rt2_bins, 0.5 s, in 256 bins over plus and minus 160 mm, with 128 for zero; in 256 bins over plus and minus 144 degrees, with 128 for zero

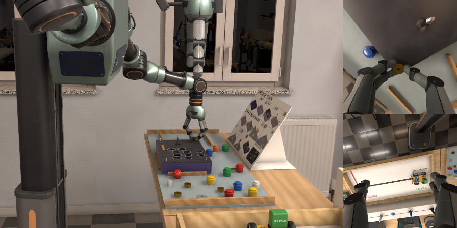R 330 -398 535, 0 0 -100, 0 100 0, 126, tips 0 -75 146, 12 74 147, -12 74 147. L 371 659 78, 0 0 -100, -88 47 0, 13, tips 0 15 144, 12 -14 145, -12 -15 145. Base. Camera 296 -1305 649, -2 97 -23, 100 2 2

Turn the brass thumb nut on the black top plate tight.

0 128 128 128 128 128 128 0 128 128 128 128 128 128 128 128 128 129 128 128 128 128 74 255 128 128 128 128 128 128 128 129 128 128 128 128
